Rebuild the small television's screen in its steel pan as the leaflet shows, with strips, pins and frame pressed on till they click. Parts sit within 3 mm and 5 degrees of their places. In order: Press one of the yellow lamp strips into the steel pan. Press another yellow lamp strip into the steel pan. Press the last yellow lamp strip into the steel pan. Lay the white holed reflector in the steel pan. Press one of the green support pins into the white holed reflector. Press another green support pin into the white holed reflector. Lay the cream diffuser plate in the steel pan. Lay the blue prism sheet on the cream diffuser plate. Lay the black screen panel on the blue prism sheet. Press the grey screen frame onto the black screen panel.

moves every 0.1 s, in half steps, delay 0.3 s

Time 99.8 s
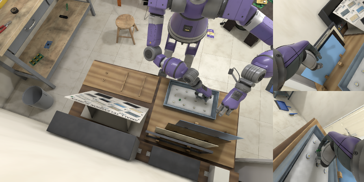C568 R589746333501593464595489472002t517534606i519557608m506545563r490543556e511712403 L592698301490594467566531569014t515468625i523438625m506439625r490460566e674669376

Rt500499500i500501500
Rt500498500i500501500
Rt500498500i500501500
Rt500497500i500502500
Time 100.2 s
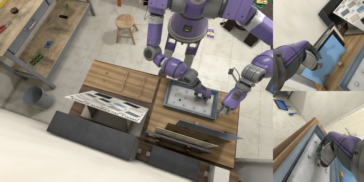C568 R589747333501593463595488472002t517534606i519557608m506545563r490543556e511713404 L592698301490594467566531569014t515468625i523438625m506439625r490460566e674669376

Rt500496500i500503499
Rt500498500i499504500m500499502r500499501
Rt500501500i499503500m500499505r500498504
hold
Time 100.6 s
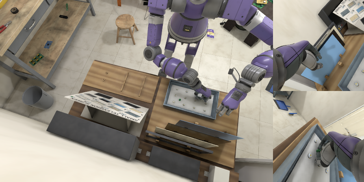C568 R589747333501593463595488472008t517530606i519560608m506545563r490543556e511713404 L592698301490594467566531569014t515468625i523438625m506439625r490460566e674669376

Rt500501500r500499503
R500498500503500499500m500499504r500499504
R500498500506500500500m500499505r500499505
R501498498511500500500m500499505
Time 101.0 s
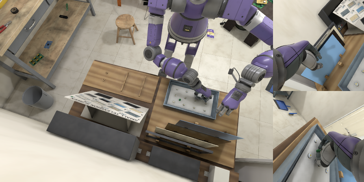C568 R589747333501593463595488472008t517531606i518563608m506544567r490541560e511713404 L592698301490594467566531569014t515468625i523438625m506439625r490460566e674669376

R501498498513500500500m500500503r500500503
R500496500513500500500m500500502
R500496500515500501500
R500496500515498501500
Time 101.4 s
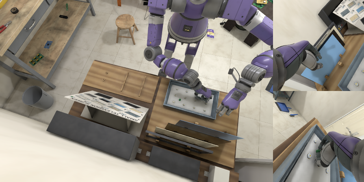C568 R589747333501595469595489471007t517531606i518563608m506543573r490540565e511712403 L592698301490594467566531569014t515468625i523438625m506439625r490460566e674669376

R500496500515498501500i499500500
R500496500511500500500
R500498500509500499500e497486486
R500498500
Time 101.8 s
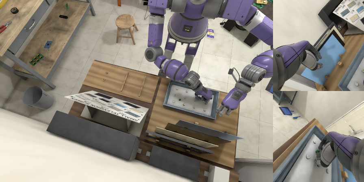C568 R589746333501598478595493471007t517531606i518563608m506543574r490540566e513710400 L592698301490594467566531569014t515468625i523438625m506439625r490460566e674669376

R500498500502500501500
hold
hold
Rt500503500i500497500
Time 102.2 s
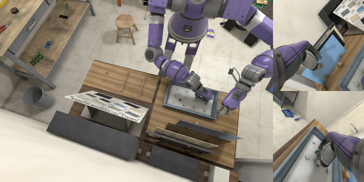C568 R589746333501599483595494471007t517531606i518563608m506543574r490540566e513707397 L592698301490594467566531569014t515468625i523438625m506439625r490460566e674669376

Rt501505500i501494500
Rt500505500
Rt500503500i501494500
Rt500497500i501494500
Rt500498499i500499499
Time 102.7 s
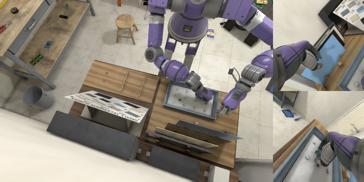C568 R589746333501599484595495471002t518534607i518558608m506543574r490540566e513707397 L592698301490594467566531569014t515468625i523438625m506439625r490460566e674669376

R500502500t501507496i501493495m500500499r500500499
Rt500504498i500497497m500500498r500500498
Rt500503499m500500497
Rt500503499i500497499r500501498
